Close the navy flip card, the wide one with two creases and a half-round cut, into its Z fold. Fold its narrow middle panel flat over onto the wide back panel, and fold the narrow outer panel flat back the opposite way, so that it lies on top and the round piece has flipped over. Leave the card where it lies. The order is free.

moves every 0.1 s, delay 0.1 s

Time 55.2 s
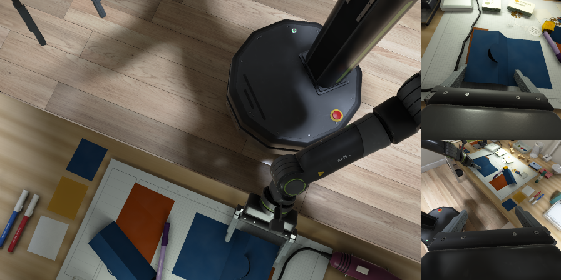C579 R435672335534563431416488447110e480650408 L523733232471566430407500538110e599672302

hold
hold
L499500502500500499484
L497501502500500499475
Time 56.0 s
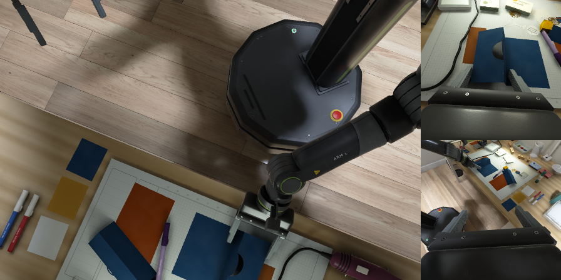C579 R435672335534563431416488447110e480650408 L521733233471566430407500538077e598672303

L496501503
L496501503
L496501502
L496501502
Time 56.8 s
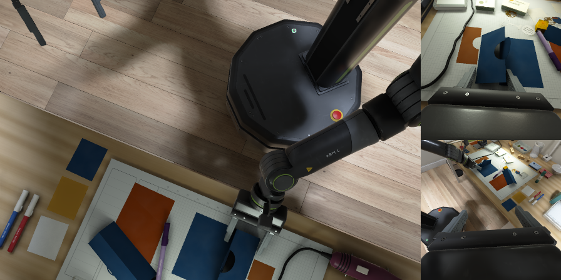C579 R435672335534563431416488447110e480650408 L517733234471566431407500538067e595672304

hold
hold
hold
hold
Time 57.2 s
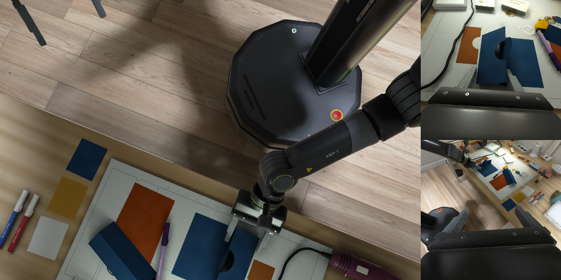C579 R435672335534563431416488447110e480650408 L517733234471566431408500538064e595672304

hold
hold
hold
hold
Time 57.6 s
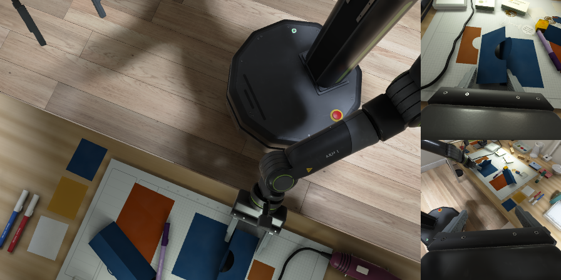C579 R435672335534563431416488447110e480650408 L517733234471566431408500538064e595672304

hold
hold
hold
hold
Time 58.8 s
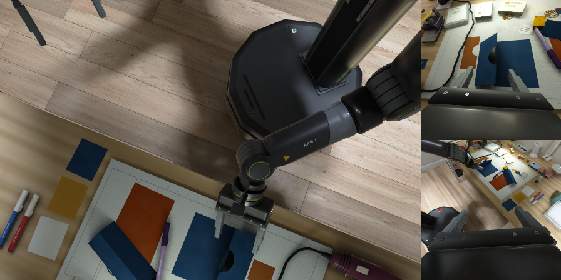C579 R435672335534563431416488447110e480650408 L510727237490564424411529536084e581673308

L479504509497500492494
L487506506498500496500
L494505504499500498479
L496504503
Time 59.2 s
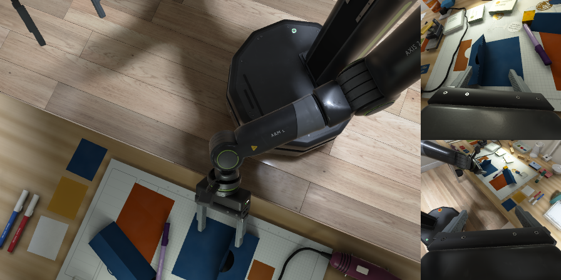C579 R435672335534563431416488447110e480650408 L504729239495561421414537534077e572673309

L495504503500500500485
L496503502500500501500
L497502502501500503495
L497504502503500505500
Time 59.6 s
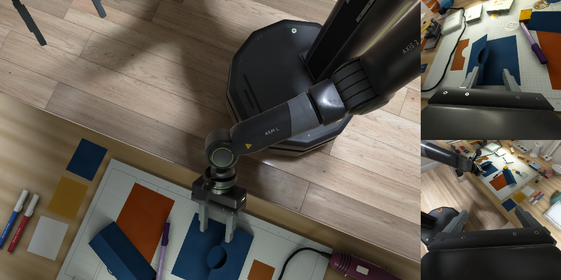C579 R435672336534563431416488447110e480650408 L502730240495561421414537534050e569672309

L498504501503500507500
L499505501504500510500
L499506501506500512500
L500507500507500515500
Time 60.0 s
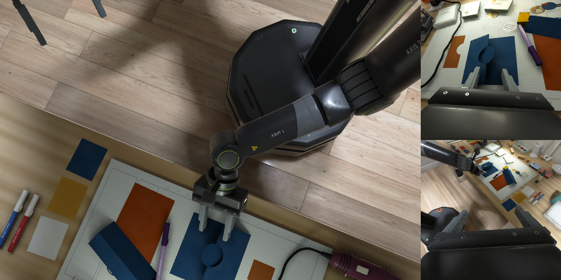C579 R436671336534563431416488447110e480650408 L501732241487564424410524536049e572673309

L501507500507500517500
L503505499505500512500
L503503500503500505500
L502503501501500501500
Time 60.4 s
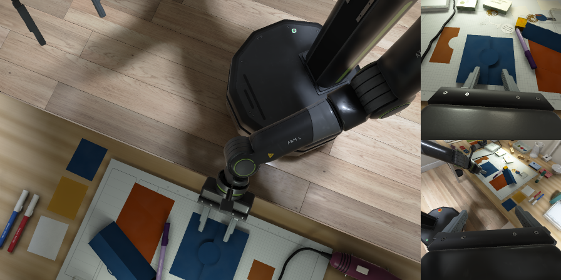C579 R435672336534563431416488447110e480650408 L501733241474566429407503537050e579673308

L502502500500500498500
L502501500
L502499500
L502498500
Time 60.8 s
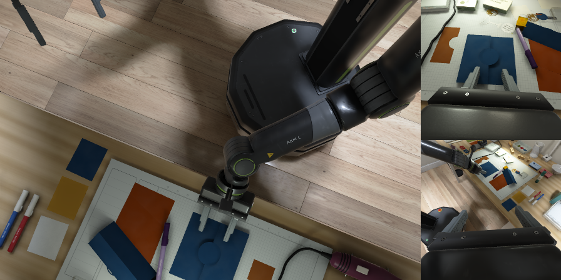C579 R435672335534563431416488447110e480650408 L501733241475566429407505537050e578673308

L501497500500500500500
L501496500
L500496501
L501497501
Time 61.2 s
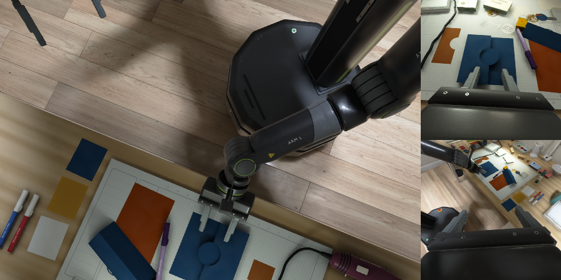C579 R435672335534563431416488447110e480650408 L501732241475566429407505537050e579673308

L501497500
hold
hold
hold
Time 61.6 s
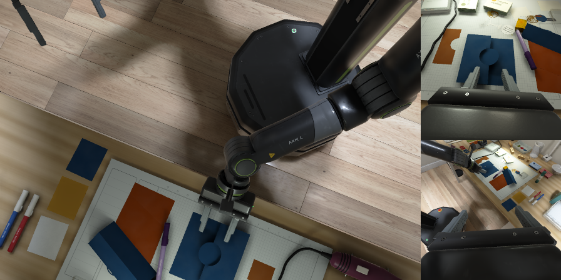C579 R435672335534563431416488447110e480650408 L501731241475566429407505537050e579673308

hold
hold
hold
L501490502
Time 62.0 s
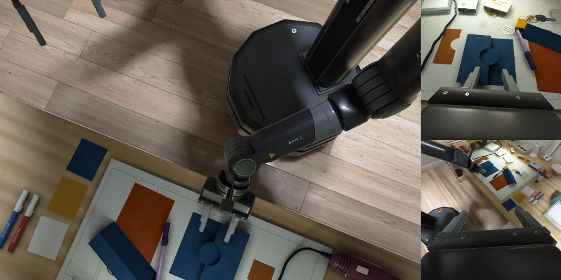C579 R435672335534563431416488447110e480650408 L501731241475566429407505537050e579673308

L502481505501500501540
L504473511501500503540
L507466517501500504540
L510464524501500502540
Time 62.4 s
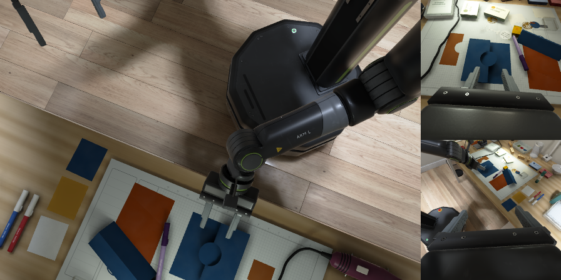C579 R435672335534563431416488447110e480650408 L502722244473566430407502537050e583674310

L511467529500500501540
L510473527499499500540
L509480522500499500538
L505489512500500500500
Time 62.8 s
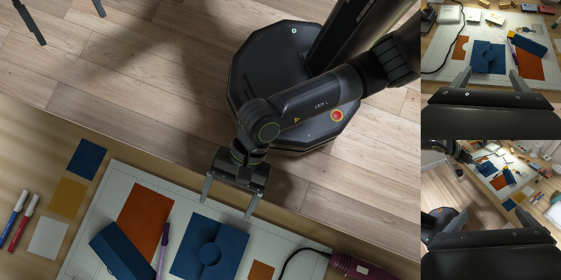C579 R435672336534563431416488447110e480650408 L507709255473566430407500537094e588674323

hold
hold
L501500500
hold
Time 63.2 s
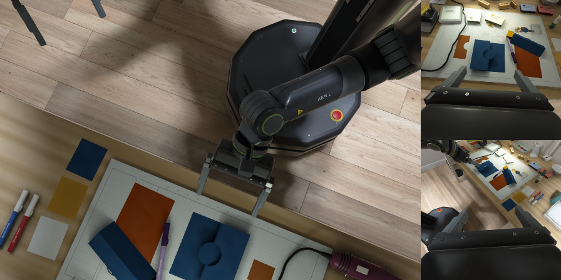C579 R435672335534563431416488447110e480650408 L507707257473566430407500537110e589674327

L501499501
L501499501
hold
hold
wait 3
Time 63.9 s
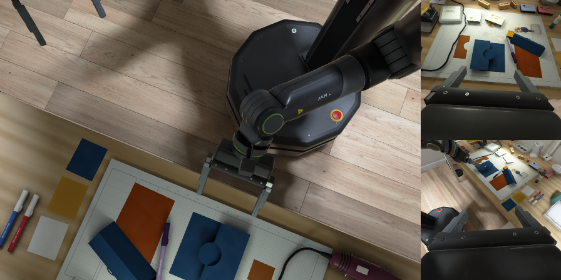C579 R435672335534563431416488447110e480650408 L507707257473566430407500537110e589674327

hold
hold
hold
hold
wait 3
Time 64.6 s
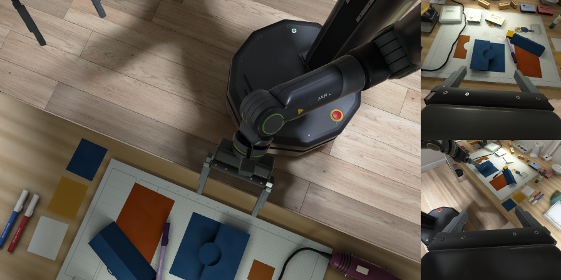C579 R435672336534563431416488447110e480650408 L507707257473566430407500537110e589674327

hold
hold
hold
hold
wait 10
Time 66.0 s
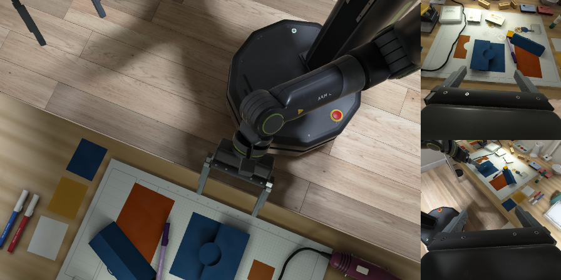C579 R435672336534563431416488447110e480650408 L507707257473566430407500537110e589674327

hold
hold
hold
hold
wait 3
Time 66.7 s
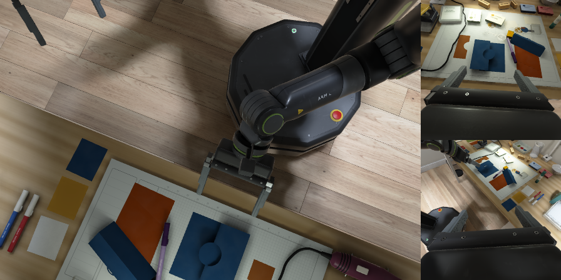C579 R435672336534563431416488447110e480650408 L507707257473566430407500537110e589674327

hold
hold
hold
hold
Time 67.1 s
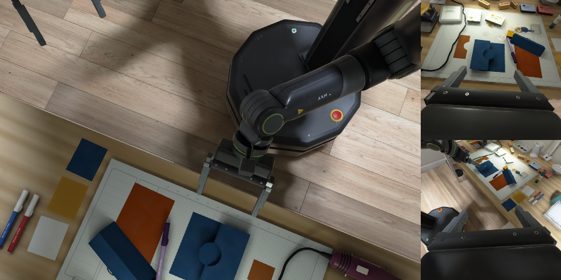C579 R435672336534563431416488447110e480650408 L507707257473566430407500537110e589674327

done
